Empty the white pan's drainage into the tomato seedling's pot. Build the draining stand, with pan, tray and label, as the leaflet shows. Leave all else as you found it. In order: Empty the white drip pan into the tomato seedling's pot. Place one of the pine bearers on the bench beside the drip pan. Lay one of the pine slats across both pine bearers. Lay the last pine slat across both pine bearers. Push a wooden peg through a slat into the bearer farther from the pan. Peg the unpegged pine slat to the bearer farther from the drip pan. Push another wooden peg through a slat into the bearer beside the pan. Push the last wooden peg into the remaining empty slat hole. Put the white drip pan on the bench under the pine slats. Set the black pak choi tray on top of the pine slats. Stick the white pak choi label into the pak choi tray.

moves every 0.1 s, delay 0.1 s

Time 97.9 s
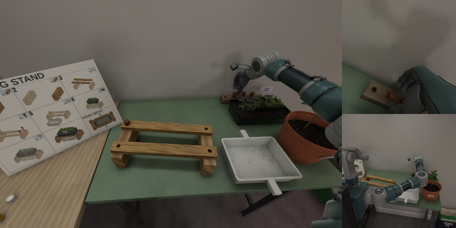C543 R585597401501600505511495599035t515522624i521572625m504571625r487572621l472574609e599553293 E497543

hold
hold
hold
R498502502
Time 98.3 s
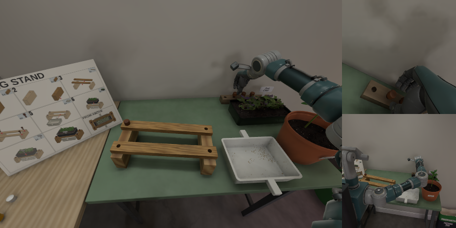C543 R585597401501600505511495599035t515522624i521572625m504571625r487572621l472574609e599553293 E497543

R498505505
R498509504
R499510502
R499510500
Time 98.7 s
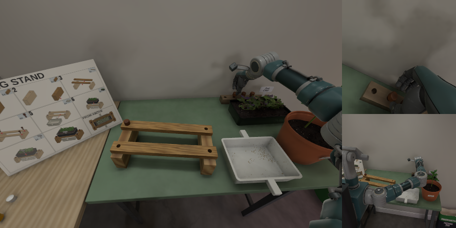C543 R585599403501600505511495599035t515522624i521572625m504571625r487572621l472574609e597554294 E497543

R499509499
R499506499
hold
hold
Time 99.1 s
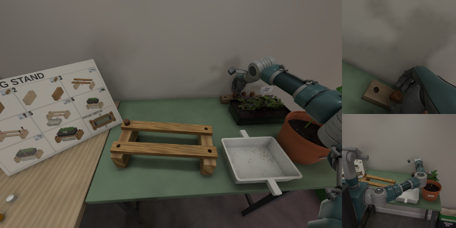C543 R585603403501600505511495599035t515522624i521572625m504571625r487572621l472574609e597556295 E497543

hold
Rt500506500i500496500m500494500r500495500l500495500
Rt500511500i500490500m500489500r500489500l500489500
Rt500512500i500489500m500489500r500488500l500488500
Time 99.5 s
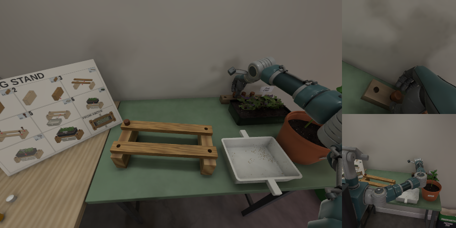C543 R585603403501600505511495599033t515523624i521571625m504570625r487571622l472573610e597556295 E497543

Rt500504500i500491500m500494500r500495500l501494500
Rt500498500i500498500m500499500r500497500l501497500
R499499498t501509497i500497499m500498499r500496500l500496500
Rt502520494i500494498m501496498
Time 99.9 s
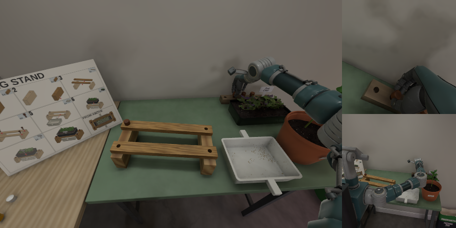C543 R585603403501600505511495599017t515529625i521561626m504561626r487561622l473562610e597556295 E497543

Rm501495498
Rt501516495i499491497m501493497
Rm500492497r500499500l500499500
Ri499490497
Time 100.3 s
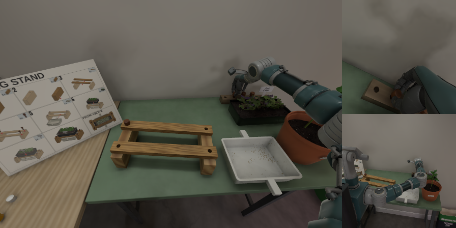C543 R585603403501600505511495599014t516534624i521563626m504561626r487556622l472558610e597556294 E497543

Rt501516495
Rt501517494
R499494499i500489496
R499485499t501518494
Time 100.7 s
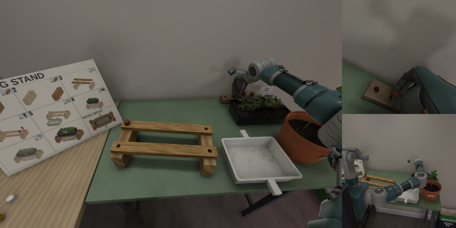C543 R585603403501600505511495599013t516533624i521562626m504561626r487556622l472558610e597556294 E497543

R497474498m501492497
R495467496500499500500t501519493
R487467491500497500500
R475472483500493500500e507489491
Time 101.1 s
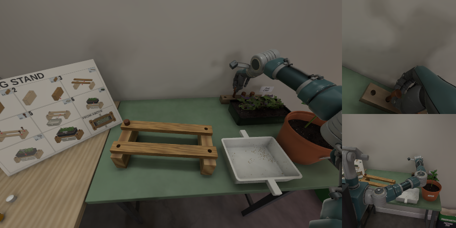C543 R584595402501600505510495599013t516533624i522562625m504561626r487556622l472558610e597553294 E497543

R463480475500490500500i499489496e510491489
R457488469500488500500e512496487
R453493468500488500500t501521492i498487496m500491496e510497488
R452494467500488501500
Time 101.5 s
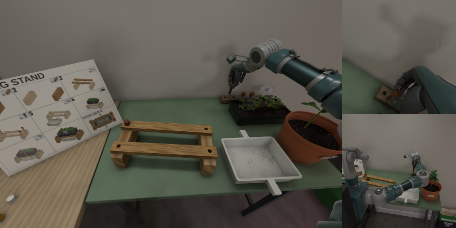C543 R571586394500600506498494600013t516534624i522562625m504561626r487556622l472558610e601550290 E497543

R452493467499487501500
R452493467499487501500
R452494468499487500500
R452494468500487500500
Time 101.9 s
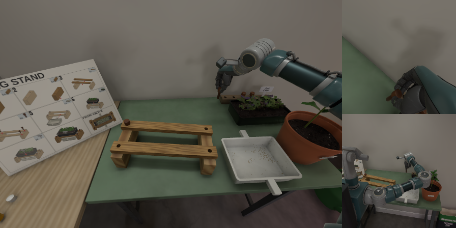C543 R552584380499600505480495598013t516534624i520562626m503561626r487556622l472558610e604548287 E497543

R452493468500487500500e498496502
R453493467500487501500e497495503
R452493467499487501500e495494505
R452494467499487500500
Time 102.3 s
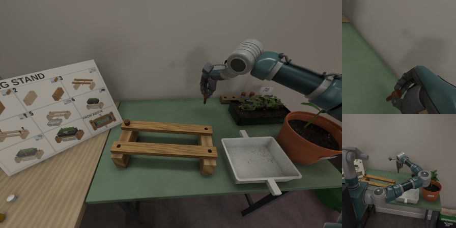C543 R533582367498600505463495593013t516534624i520562626m503561626r487556622l472558610e604548287 E497543

R452493468500487500500
R452493468500487500500
R453493467500487501500
R452494467500488501500e484492514
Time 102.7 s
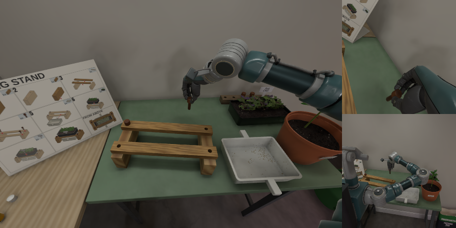C543 R514579354497600505446495584013t516534624i520562626m503561626r487556622l472558610e600545291 E497543

R452494467500488500500e482490515
R452493467499487500500e478491517
R453493468499487500500e477492517
R453493468500487500500e475491517
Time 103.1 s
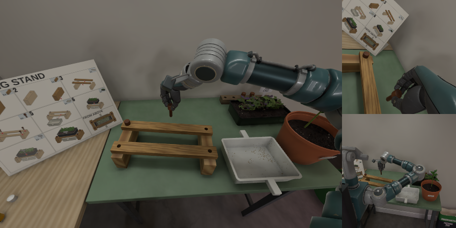C543 R495577341497600504432495573013t516534624i520562626m503561626r487556622l472558610e592541298 E497543

R452494467500487500500e471491518
R452494467500487501500e468491517
R452494467500488501500
R452493467500488501500t500520492i500486495m501491496
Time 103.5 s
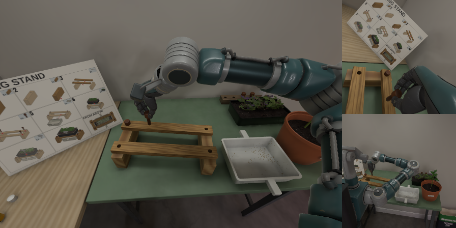C543 R476575328496600503420495560013t516534624i520562626m503561626r487556622l472558610e580537305 E497543

R454497468500488500500
R458504470500488500500
R468512477500491500500
R482518487
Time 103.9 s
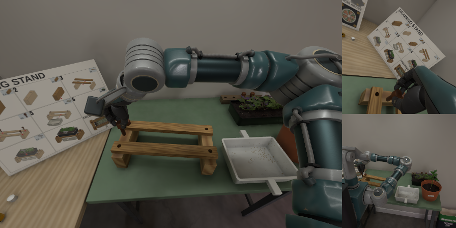C543 R458574315496600502411495545013t515534624i521562625m503561626r487556622l472558610e564535311 E497543

R493517495500498501500
R499510498
R500503499
hold
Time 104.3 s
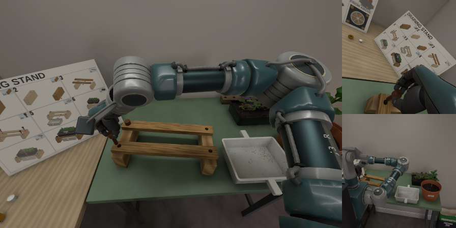C543 R454580312495600502409494541013t515534624i521562625m503561626r487556622l472558610e560538313 E497543

hold
hold
hold
R499501500
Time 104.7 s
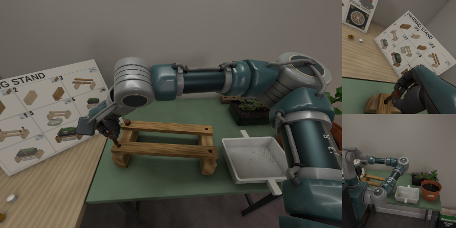C543 R454580312495600502409494541013t515534624i521562625m503561626r487556622l472558610e560538313 E497543

Re500497499
hold
hold
hold
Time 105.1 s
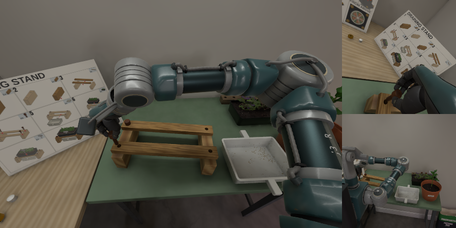C543 R454580312495600502409494541013t515534624i521562625m503561626r487556622l472558610e560537313 E497543

R500500499
R501502499
R503503498500500501500
R503505498
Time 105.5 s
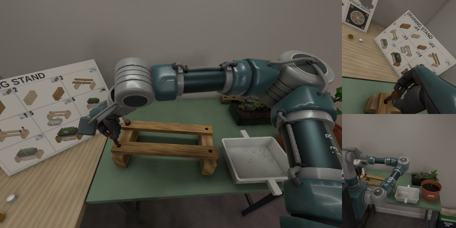C543 R454580312495600502409494541013t515534624i521562625m503561626r487556622l472558610e561537313 E497543

R502505498501500501500
R501506499
R500505499
R499505500
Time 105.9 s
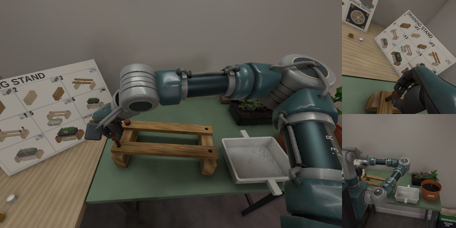C543 R455582312493600503409493541013t515534624i521562625m503561626r487556622l472558610e562539313 E497543

R498505500
R498506500
R499507500
R499508500
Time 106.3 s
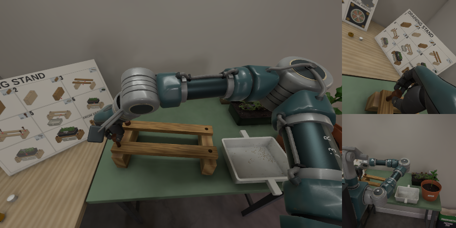C543 R455584312493600503409492541012t515534624i521562625m503561626r487556622l472558610e562540313 E497543

R499508500
R499509499t502520493m501490496
R499509499
R499510499
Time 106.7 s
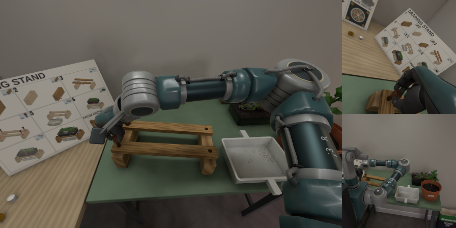C543 R455586313493600503409492541012t515534624i522562625m503561626r487556622l472558610e562541314 E497543

R499509499
R500508499
hold
hold
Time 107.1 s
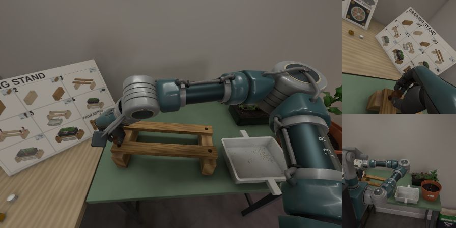C543 R455588313493600503409492541012t515534624i522561625m503560626r487556622l472558610e562542314 E497543

hold
R499503499t501514496i499490497m501493497
R499501499t500504499i500497499m500498499
Rt500499500i500501500m500501500r500501500l500501500
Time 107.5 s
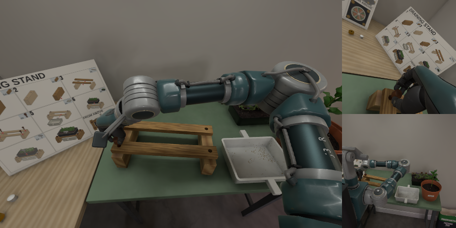C543 R455588313493600503409492541013t515533624i521561625m504560626r487556622l472558610e562543314 E497543

R499499499t500499500i500502500m500502500r500502500l500502500
R500493499t500499500i500502500m500502500r500503500l500503500
R498487500t500498500i500502500m500502500r500503500l500503500
R493485502t500494500i500506500m500507500r500508500l500507500
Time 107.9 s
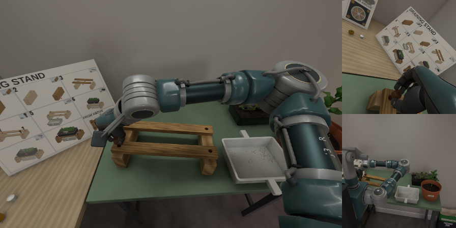C543 R455587312493600503409493541017t515531624i522564625m503563626r487558622l472559610e562542314 E497543

R487488504t500494500r500509500l501509500
R484496505i499503500r500509500l501508500
R486502505l500506500
R491503503
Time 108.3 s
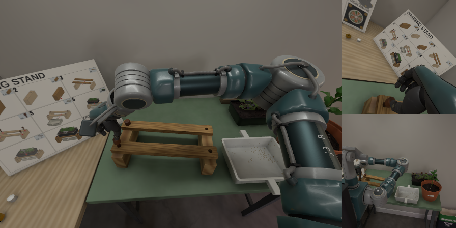C543 R451582314493600503409493541029t515525624i521569625m503569626r487567622l473568610e558540314 E497543

hold
hold
hold
R499502498
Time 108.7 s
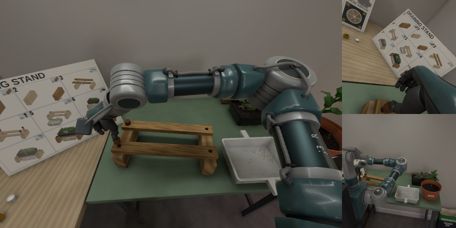C543 R449583315493600503409493541030t515525624i521569625m503569626r487569622l472572610e556540315 E497543

R499504499
R499506499
R499508499
R500510499t499498501e501502500
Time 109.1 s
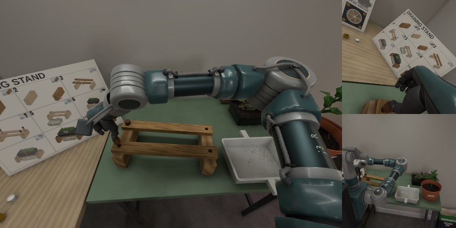C543 R449583315493600503409493541029t516526624i521569625m503569626r487569622l472572610e556541315 E497543

R500512500
R500513500t498496501
R499511499
R500511499t498496501
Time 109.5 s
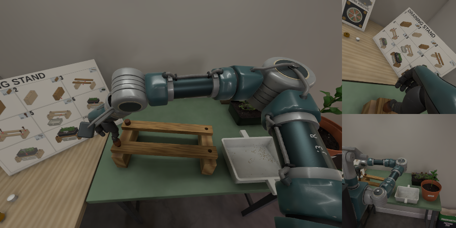C543 R449586315493600502409493541028t516526624i521569625m503569626r487569622l472572610e556541315 E497543

R500511499t497496501
R500511499
R500510499t498496501
R500511499t498496501
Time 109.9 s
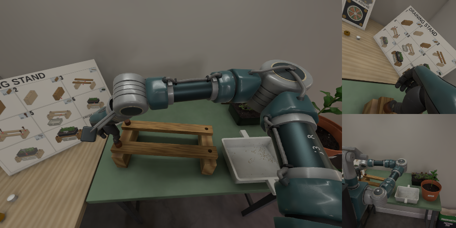C543 R449588315493600503409493541029t515525624i521569625m503569626r487569622l472572610e556542315 E497543

R500513499
R499516500t499495501
R499518500t499494501
R500521500
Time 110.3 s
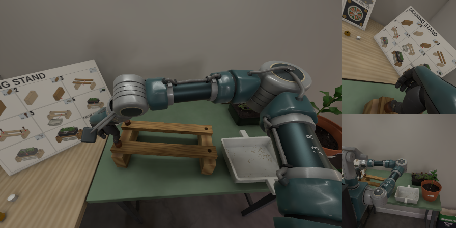C543 R448588316493600503409493541028t514526624i521569625m503569626r487569622l472572610e556543316 E497543

R500523500t500494501
R499501501t500493502
Rt501492502
Rt501492502
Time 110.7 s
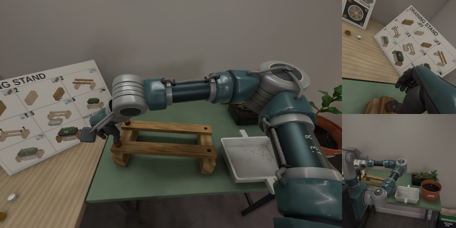C543 R448588316495600502409494541028t514526624i521569625m503569626r487569622l472572610e555543316 E497543

Rt501501500
R501502497t501502500
Rt501502500
hold
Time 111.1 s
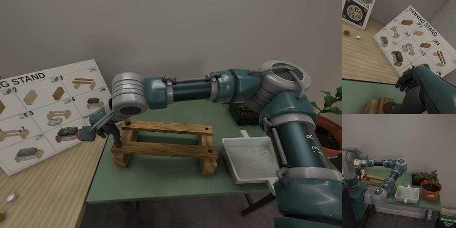C543 R449588315494600502409493541032t514522625i521569625m503569626r487569622l472572610e556543315 E497543

R500498499t501501500e502497500
R500491499t502501500e502490500
R499482499e502482500
R499475498t500501499e501478500
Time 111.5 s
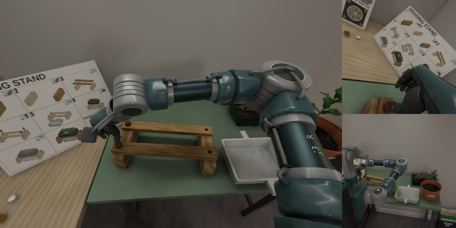C543 R449589315494600502409493541031t515523625i521569625m503569626r487569622l472572610e556543315 E497543

R499470499e501475499
R499476499e501479500
R499479499e501480500
R499481499e501481500
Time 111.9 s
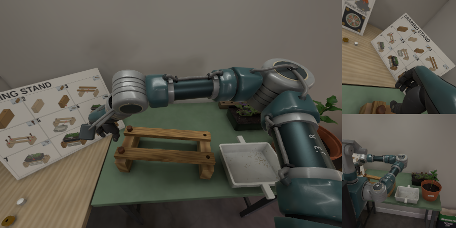C543 R449586315493600503409493541030t515524624i521569625m503569626r487569622l472572610e556542315 E497543

R499483499e501483500
R499483499e501484500
R499484499e501484500
R499484499e500484501
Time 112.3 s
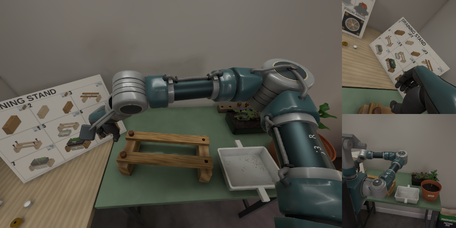C543 R449587315493600503409493541030t515524624i521569625m503569626r487569622l472572610e556542315 E497543

R499481499e501482501
R499478499e501479500
R499480498e501481500
R499485499e500483501
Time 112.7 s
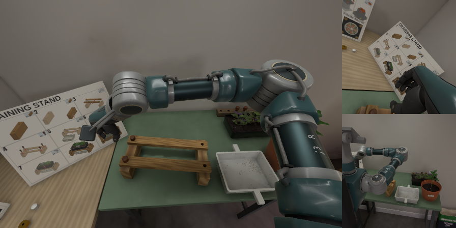C543 R449587315493600503409493541030t515524624i521569625m503569626r487569622l472572610e556542315 E497543

R499491499e501488501
hold
hold
hold
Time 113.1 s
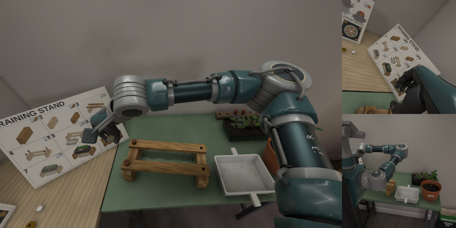C543 R449589315493600503409493541030t515524624i521569625m503569626r487569622l472572610e556543315 E497543

hold
hold
B500498501
B499493504
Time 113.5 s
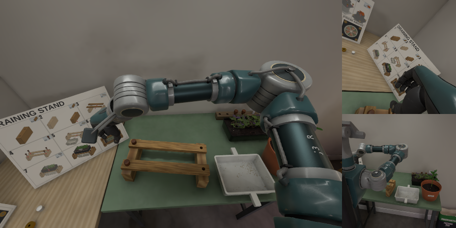C543 R449589315493600503409493541030t515524624i521569625m503569626r487569622l472572610e556543315 E497543

B497485508
B496476513
B495468517
B494461521
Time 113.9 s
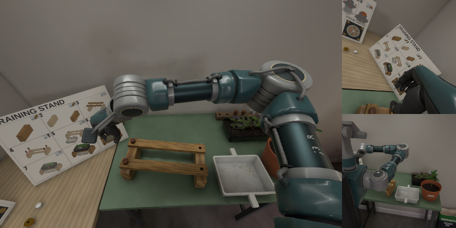C543 R449589315494600503409493541030t515524624i521569625m503569626r487569622l472572610e557543315 E497543

B493455525
B493449528
B492445530
B492442532
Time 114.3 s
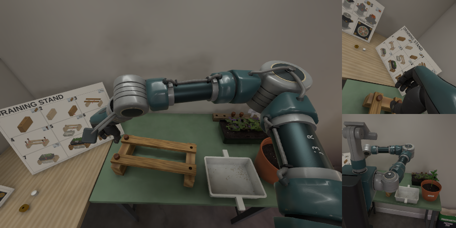C543 R449589315493600503409493541030t515524624i521569625m503569626r487569622l472572610e557543315 E497543

B491440533
B492439534
B491439534
B492441533
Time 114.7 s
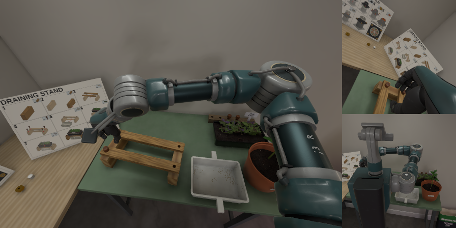C543 R449589315493600503409493541030t515524624i521569625m503569626r487569622l472572610e557543315 E497543

B492443532
B493446530
B493451527
B493457524
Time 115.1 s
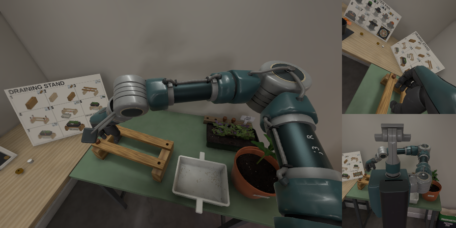C543 R449589315493600503409493541030t515524624i521569625m503569626r487569622l472572610e556543315 E497543

B494463520
B495470517
B496478512
B498487508
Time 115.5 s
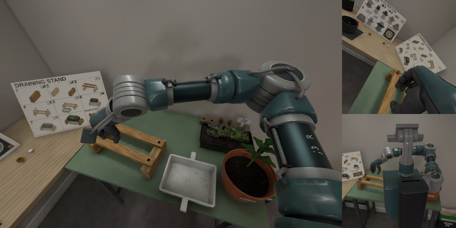C543 R448589315493600503409493541030t515524624i521569625m503569626r487569622l472572610e555543315 E497543

B499494503
hold
hold
hold
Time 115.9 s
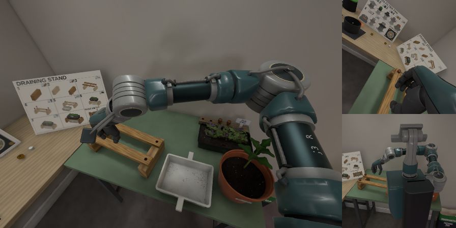C543 R448589315493600503409493541030t515524624i521569625m503569626r487569622l472572610e556543315 E497543

hold
R509500504t500498500i500502500m501502499r500502500l500502500
R519500510500501500500
R533500518500502500500i500502500
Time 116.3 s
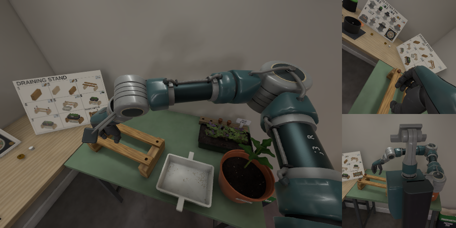C543 R450589316493600503409493541031t515524624i521569625m504570626r487570622l472572610e558543315 E497543

R543500523500502500500
R549500526500503499500
R550500527500503499500e544505480
R549500527500503499500e542504478
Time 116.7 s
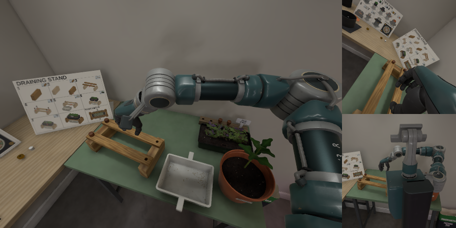C543 R466589325493600503410493544034t515522624i521571625m504571625r487571622l472573610e574546310 E497543

R549500528
R549500527500502499500
R550500528500503499500
R550500527500503499500
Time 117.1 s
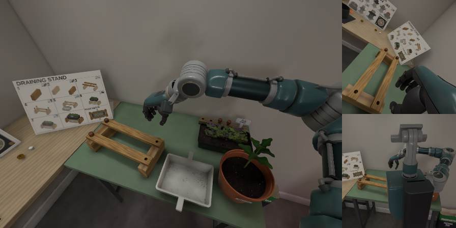C543 R486589337494600503412493547034t515522624i521571625m504571625r487571622l472573610e589549301 E497543

R550500527500503499500
R550500527500503499500e521505480
R550500528500503499500e518505482
R549500527500503499500e514504485
